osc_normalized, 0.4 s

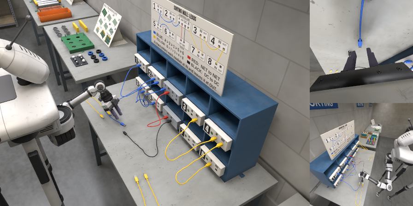R 610 237 69, 29 -41 -87, 82 58 0, 32. Base. Camera 176 -976 1173, 39 68 -62, 87 -50 0

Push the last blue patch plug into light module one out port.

[0.027, -0.054, -0.083, 0.004, 0.003, -0.006, 0.42, 0.000, 0.000, 0.000]
